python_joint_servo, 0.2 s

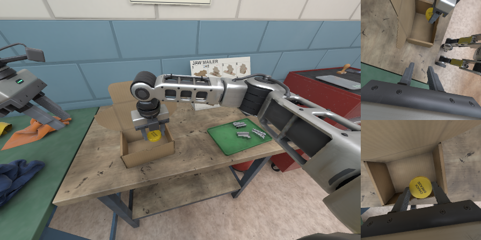R joints 86 14 -85 90 79 -91 67, 460 4 109, 14 1 -99, 15 -99 1, 54. L joints 111 60 -95 99 116 -87 -41, 442 237 240, 5 -34 -94, -99 -14 0, 34. Torso joints 412. Base. Head -13 39. Camera 123 -19 445, 75 -18 -63, -23 -97 0
right.servo_j([1.506, 0.243, -1.492, 1.578, 1.376, -1.587, 1.176])
right.gripper.move(0.054)
left.servo_j([1.944, 1.055, -1.660, 1.733, 2.026, -1.512, -0.722])
left.gripper.move(0.034)
torso.move(0.412)
base.move(0.000, 0.000, 0.000)
head.move(-0.235, 0.688)

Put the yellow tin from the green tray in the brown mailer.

right.servo_j([1.419, 0.259, -1.541, 1.580, 1.291, -1.509, 1.175])
right.gripper.move(0.046)
head.move(-0.233, 0.687)
